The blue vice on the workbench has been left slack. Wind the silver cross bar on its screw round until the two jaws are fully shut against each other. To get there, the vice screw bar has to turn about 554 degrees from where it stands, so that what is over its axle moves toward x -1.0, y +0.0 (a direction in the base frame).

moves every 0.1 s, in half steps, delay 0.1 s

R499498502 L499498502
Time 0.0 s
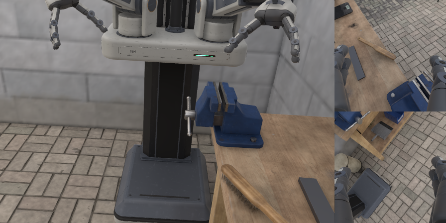C528 R442565480547580463424516437126t500425646i512574647m488574647e427525522 L557553429463560429417513554126t500575645i512426647m488426647e575525495

R513508498504502499500
R533524489511506497500
R554542479516512494500 L502498501
R571556473521516492500
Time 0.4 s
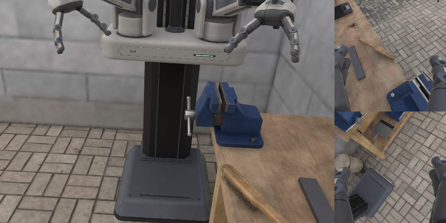C528 R447568478548581466423520440126t500425646i512574647m488574647e429526520 L557553429463560429417513554126t500575645i512426647m488426647e575525495

R580562470526518491500
R584564469528518492500
R584564469526518491500
R584564471526518491500
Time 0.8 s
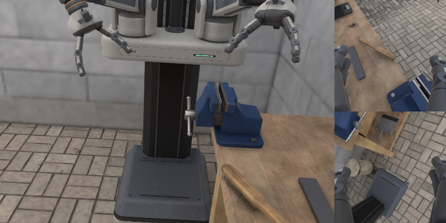C528 R463581472549584475418535455126t500425646i512574647m488574647e440535511 L557553428463560429417512554126t500575645i512426647m488426647e575525495

R583562473526518491500
R585562475528518490500
R586558478528520490500
R587556482530520490500
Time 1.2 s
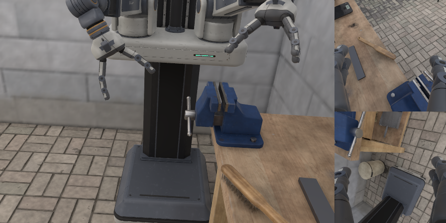C528 R480595467552584485416548474126t500425646i512574647m488574647e452545501 L557553428463560429417513554126t500575645i512426647m488426647e575525495

R577546487528518492500
R562536494523516492500
R546524499517514492500
R532514503512510493500
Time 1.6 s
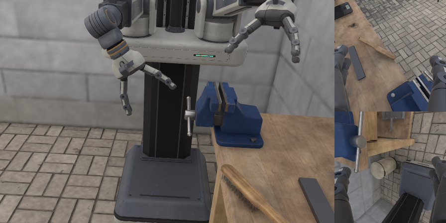C528 R495604464556583494417555494126t500425646i512574647m488574647e463554493 L557553428463560429417512554126t500575645i512426647m488426647e575525495

R520506504509506497500
hold
hold
R499498502
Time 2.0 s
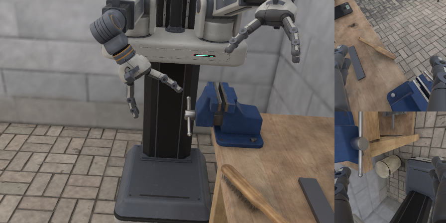C528 R498606464557582496418557500126t500425646i512574647m488574647e466556492 L558553428463560429417512554126t500575645i512426647m488426647e575525495

hold
hold
hold
R499496502
R499494504
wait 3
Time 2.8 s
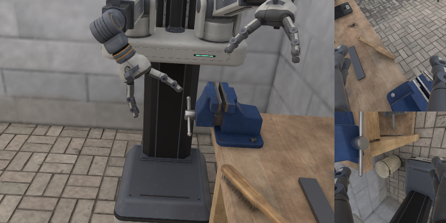C528 R498605465557582496418557500126t500425646i512574647m488574647e465556492 L557553428463560429417512554126t500575645i512426647m488426647e575525495

R521506498
R545514497
R555524504
R548530512
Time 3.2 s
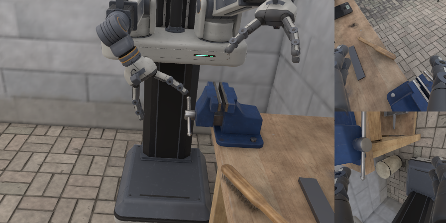C528 R504608464557582496418557500126t500425646i512574647m488574647e469557492 L558553428463560429417512554126t500575645i512426647m488426647e575525495

R531534522
R515534525
R505540526
R502550521
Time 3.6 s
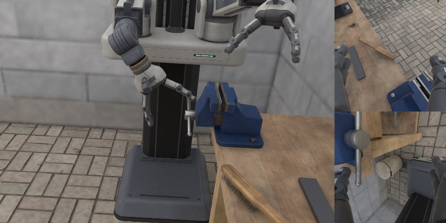C528 R510615468557582496418557500126t500425646i512574647m488574647e474562495 L557553428463560429417512554126t500575645i512426647m488426647e575525495

R502564509
R498576493
R498578470t500507503
R496568449t500509504
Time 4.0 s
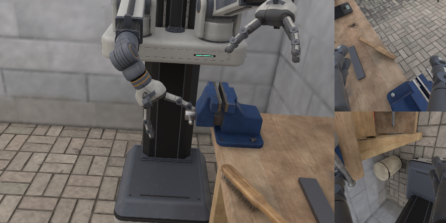C528 R510628469558582497418558500126t500418642i512574647m488574647e475572496 L558553429463560429417512554126t500575645i512426647m488426647e575525495

R496550428t500511505
R495530417t500511505
R497504412t500510505
R497480413t500508503
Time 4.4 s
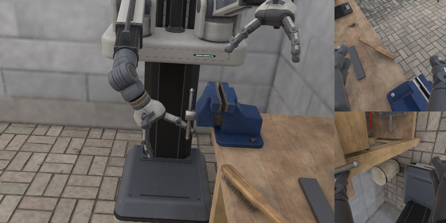C528 R510637456557582497418557498126t500426646i512574647m488574647e475581484 L557553429463560429417512554126t500575645i512426647m488426647e575525495

R500454423
R500436437t500499499
R502420459t500495498
R502410480t500491497
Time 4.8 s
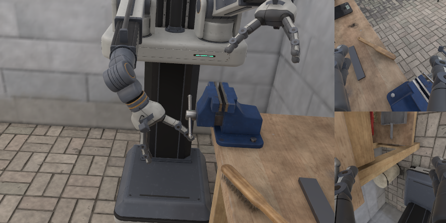C528 R509629442557582496418557499121t500436649i512574647m488574647e475576470 L557553428463560429417512554126t500575645i512426647m488426647e575525495

R504408507t500488496
R505414531t500486495
R507428554t500486494
R508442571t500486494
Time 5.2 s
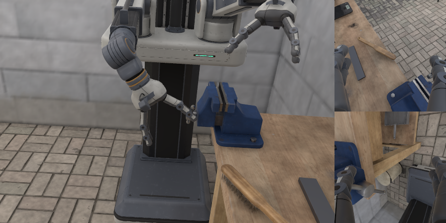C528 R510613444557582496418557500125t500431648i512574647m488574647e475563471 L557553428463560429417512554126t500575645i512426647m488426647e575525495

R507466583t500488494
R505490587t500491496
R505516583
R504536576t500496498
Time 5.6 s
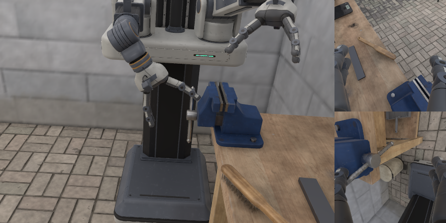C528 R511609459557582496418557501126t500420643i512574647m488574647e475558485 L558553428463560429417512554126t500575645i512426647m488426647e575525495

R503558561
R502572542t500503502
R503582518t500507504
R502582492t500511506
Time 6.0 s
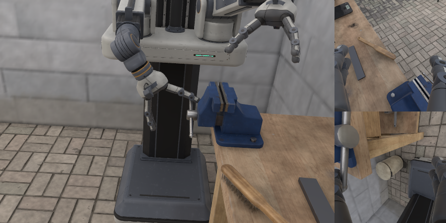C528 R511621470558581496419558501126t500413640i512574647m488574647e475566497 L558553428463560429417512554126t500575645i512426647m488426647e575525495

R500576466t500513506
R498566445499500502500t500515507
R497546426t500515506
R496524415t500514506
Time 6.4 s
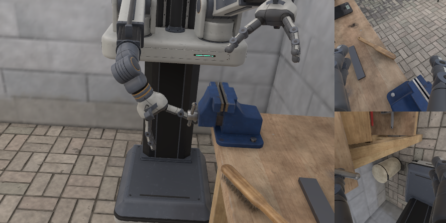C528 R512635463558581497419558498126t500420643i512574647m488574647e476579491 L558553429463560429417512554126t500575645i512426647m488426647e575525495

R495500411t500512505
R496478415 L499498502
R500458429t500502501
R501448446t500497499
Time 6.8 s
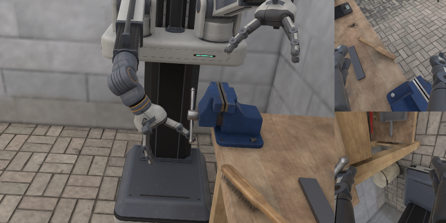C528 R511635447557582497418557498122t500435649i512574647m488574647e476581475 L557553429463560429417512554126t500575645i512426647m488426647e575525495

R502448465t500494498
R502452478t500491497 L499496502
R501460490t500490496
R502466494t500489496
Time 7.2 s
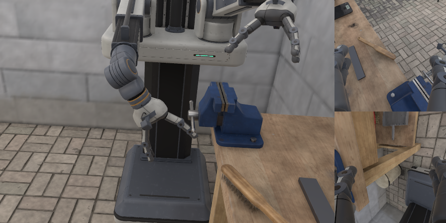C528 R511627441557582496418557499123t500434649i512574647m488574647e476573468 L557553428463560429417512554126t500575645i512426647m488426647e575525495

Rt500487494
R506480500t500483493
Rt500480492
R508484500t500478490
Rt500477489
R507496504t500476488
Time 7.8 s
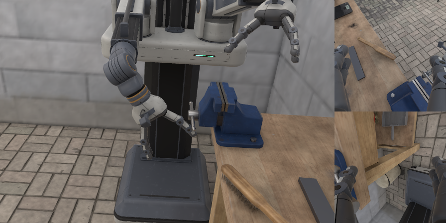C528 R510625440556583496417556500121t500435650i512574647m488574647e476571467 L557553428463560429417513554126t500575645i512426647m488426647e575524495

R506516508t500473487
R497520512t500474487
R480506513
R456482508t500488493
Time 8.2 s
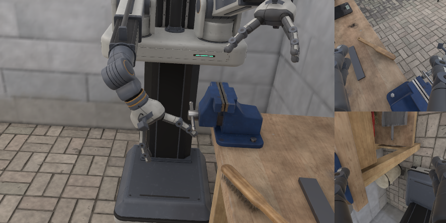C528 R509628441557582496418557501126t500420643i512574647m488574647e474575468 L557553428463560429417513554126t500575645i512426647m488426647e575524495

R434464503499500502500t500495497
R422458502499500504500t500499500 L499498502
R420458503t500509505
R422454504501500504500t500513508
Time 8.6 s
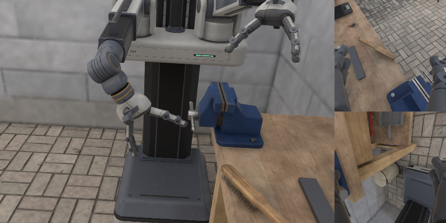C528 R500625442557582496418557500126t500410637i512574647m488574647e465570469 L558553429463560429417512554126t500575645i512426647m488426647e575525495

R424454502501500504500t500511506
R432456503501498504500
R443464504501498504500t500503501
R462474503
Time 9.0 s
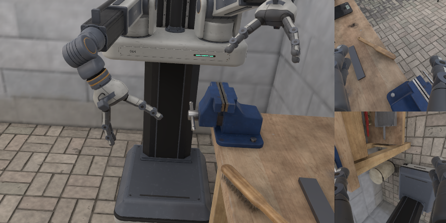C528 R482615442554584496416554500126t500423645i512574647m488574647e454563469 L557553429463560429417512554126t500575645i512426647m488426647e575525495

R483486501
hold
hold
hold
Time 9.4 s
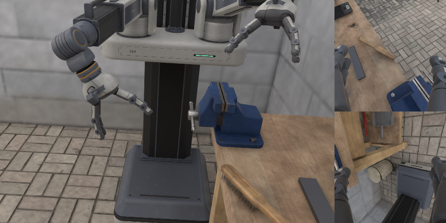C528 R477612442553585497415553500126t500425645i512574647m488574647e450560469 L558553429463560429417512554126t500575645i512426647m488426647e575525495

hold
hold
hold
L499498502
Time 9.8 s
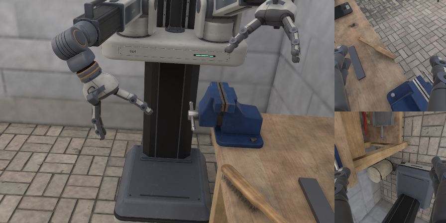C528 R477612442553585497415553500126t500425645i512574647m488574647e450560469 L558553429463560429417512554126t500575645i512426647m488426647e575525495

R499496502
hold
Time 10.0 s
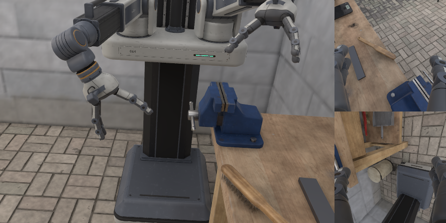C528 R477612442553585497415553500126t500425645i512574647m488574647e450560469 L558553429463560429417512554126t500575645i512426647m488426647e575525495

L499496502
R499498502
hold
hold
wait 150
done
